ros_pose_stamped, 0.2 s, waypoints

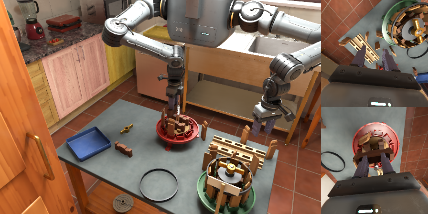R 222 -25 1015, 0 0 -100, -100 -2 0, 37. L 330 420 1101, 0 0 -100, 71 -71 0, 48. Base. Camera 1162 419 1731, -71 -40 -58, -49 87 0
right_pose: {position: {x: 0.2216, y: -0.0248, z: 1.0152}, orientation: {x: -0.714, y: 0.700, z: -0.001, w: 0.002}}
right_gripper: {position: 0.0369}
left_pose: {position: {x: 0.3301, y: 0.4201, z: 1.1009}, orientation: {x: 0.924, y: 0.382, z: 0.000, w: 0.002}}
left_gripper: {position: 0.0480}
base: {forward: 0.0000, left: 0.0000, turn_left: 0.000}

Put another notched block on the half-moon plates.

right_pose: {position: {x: 0.2216, y: -0.0248, z: 0.9952}, orientation: {x: -0.714, y: 0.700, z: -0.001, w: 0.003}}
right_gripper: {position: 0.0010}
left_pose: {position: {x: 0.3301, y: 0.4204, z: 1.1013}, orientation: {x: 0.924, y: 0.382, z: 0.000, w: 0.002}}
base: {forward: 0.0000, left: 0.0001, turn_left: 0.000}
